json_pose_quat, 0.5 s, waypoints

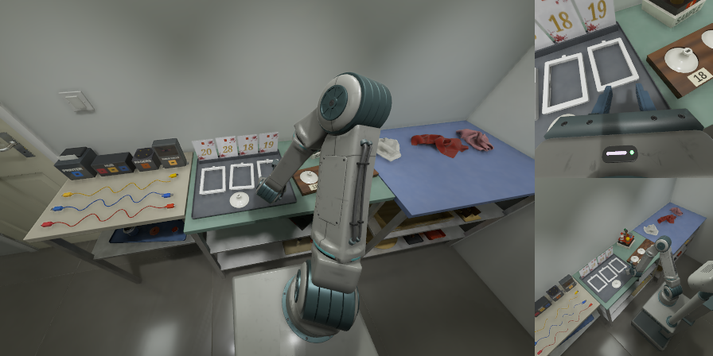R 529 12 97, 72 -24 -65, -31 -95 1, 42. Base. Camera 1 136 714, 66 -12 -74, -17 -98 0
{"arm": {"position": [0.529, 0.012, 0.097], "rotation": [0.069, 0.896, -0.142, 0.416], "gripper": 0.042}, "base": [0.000, 0.000, 0.000]}

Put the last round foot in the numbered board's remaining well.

{"arm": {"position": [0.497, 0.178, 0.085], "rotation": [0.052, 0.901, -0.101, 0.419]}}
